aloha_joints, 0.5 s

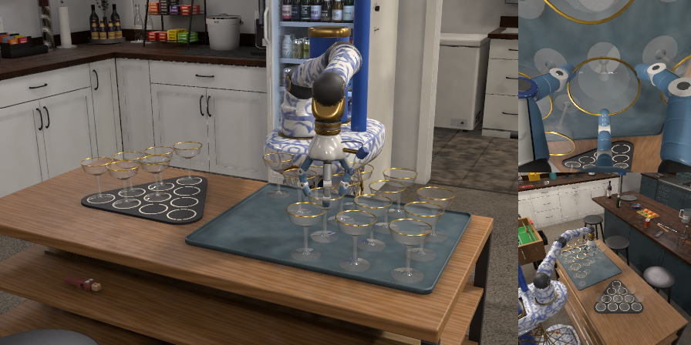R joints -49 66 -55 49 48 82 46, 603 308 116, 1 -1 -100, 82 -57 2, 77, tips 0 -46 146, 40 23 146, -40 23 146. Torso joints 590. Base. Camera 1925 849 633, -84 -45 -31, -47 88 -2
[-0.862, 1.157, -0.954, 0.849, 0.838, 1.433, 0.811, 0.54, 0.000, -0.046, 0.146, 0.040, 0.023, 0.146, -0.040, 0.023, 0.146, 0.590, 0.000, 0.000, 0.000]

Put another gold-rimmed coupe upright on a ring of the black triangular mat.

[-0.853, 1.097, -0.964, 0.908, 0.813, 1.443, 0.782, 0.44, 0.000, -0.037, 0.145, 0.027, 0.016, 0.145, -0.027, 0.016, 0.145, 0.590, 0.000, 0.000, 0.000]
